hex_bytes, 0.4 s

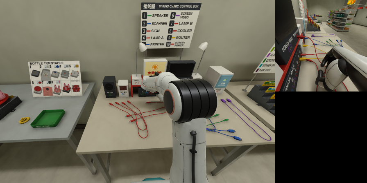R 252 572 649, 21 86 46, 91 0 -42, 4, tips 25 49 154, 25 86 156, 9 62 103, -14 57 93, -30 55 83. Base. Head -3 37. Camera 622, 0 60 80, 100 0 0

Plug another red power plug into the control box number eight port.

7E58DC9AC6CC8029EDF2B7F67B081E7F783A81E8017FE82A8008008328017F7826800800800800800
